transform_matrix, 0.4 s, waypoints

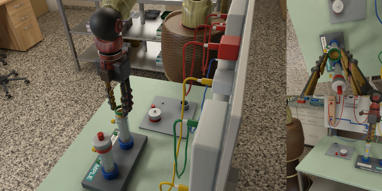R 631 -508 220, 0 -1 -100, 64 77 0, 41. Base. Camera 1240 -523 734, -77 12 -62, 21 97 -8
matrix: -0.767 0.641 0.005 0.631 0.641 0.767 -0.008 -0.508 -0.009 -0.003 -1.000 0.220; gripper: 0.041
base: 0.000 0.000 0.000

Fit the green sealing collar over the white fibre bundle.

matrix: -0.767 0.641 0.005 0.631 0.641 0.767 -0.008 -0.508 -0.009 -0.003 -1.000 0.212; gripper: 0.036
